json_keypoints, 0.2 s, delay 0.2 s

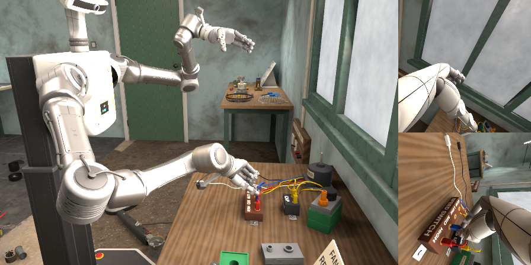R 658 -230 73, 71 -8 -70, 12 99 0, 0, tips 17 40 135, 17 60 136, 6 47 80, -11 44 71. L 625 103 513, 41 -77 -49, -89 -46 -3, 104, tips 9 10 133, 25 -112 135, 7 -113 135, -11 -113 131. Base. Camera 508 -1086 547, -3 95 -30, 100 3 -2
{"right": {"points": [573.7, -220.2, 157.4, 657.1, -240.2, 72.9, 659.5, -220.3, 72.9], "thumb": [16.8, 40.3, 134.6], "index": [17.3, 60.2, 136.1], "middle": [6.3, 46.9, 80.3], "ring": [-10.7, 43.6, 71.5]}, "left": {"points": [575.5, 194.7, 572.1, 570.2, 74.3, 511.4, 680.1, 130.9, 515.5], "thumb": [8.8, 9.9, 133.1], "index": [24.9, -112.5, 134.8], "middle": [6.5, -112.5, 135.3], "ring": [-11.4, -113.3, 131.3]}, "base": [0.0, 0.0, 0.000]}

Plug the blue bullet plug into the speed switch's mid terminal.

{"right": {"points": [573.1, -219.6, 143.5, 656.5, -239.6, 59.0, 658.9, -219.8, 59.0], "thumb": [17.8, 52.1, 130.3], "index": [19.5, 46.1, 130.7], "middle": [7.3, 46.9, 76.3], "ring": [-10.7, 43.6, 68.5]}, "left": {"points": [575.0, 195.3, 572.2, 569.8, 74.8, 511.5, 679.7, 131.5, 515.6]}, "base": [0.1, 0.0, 0.000]}
